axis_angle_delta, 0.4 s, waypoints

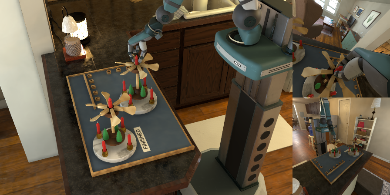R 489 -164 1173, 10 13 -99, 81 -59 0, 6, tips 17 32 124, 16 61 126, 7 45 63. Base. Camera 955 994 2008, -31 -70 -65, -91 41 -1

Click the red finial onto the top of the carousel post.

position: 0.0 0.0 0.6; rotation: 0.76 -0.13 0.64 0.1; gripper: 1.6; thumb: -0.1 -0.6 0.0; index: -0.1 0.6 0.0; middle: 0.0 -0.1 0.6
base: 0.0 0.0 0.0
